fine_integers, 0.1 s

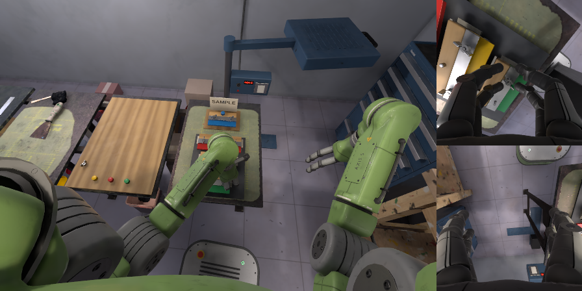R 433 -311 204, 0 0 -100, 0 100 0, 126, tips 18 -74 147, 18 74 147, -18 74 147, -18 -74 147. L 397 26 61, 6 -8 -99, -84 -54 0, 18, tips 19 17 146, 18 -17 147, -18 -17 146, -18 18 147. Base. Camera 100 11 784, 52 9 -85, 17 -99 0
43334,-31115,20379,-5,-31393,1,12610,1842,-7385,14667,1842,7366,14673,-1842,7366,14673,-1842,-7367,14673,39689,2571,6110,27108,-14850,1390,1841,1867,1707,14630,1842,-1734,14668,-1842,-1733,14620,-1842,1760,14680,0,0,0

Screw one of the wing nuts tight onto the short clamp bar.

43327,-31117,20383,-4,-31394,12,12610,1842,-7381,14669,1842,7362,14675,-1842,7362,14675,-1842,-7362,14675,40223,3149,5258,30037,-8169,1517,1847,1867,1713,14628,1842,-1741,14663,-1842,-1741,14695,-1842,1780,14689,17,10,-2
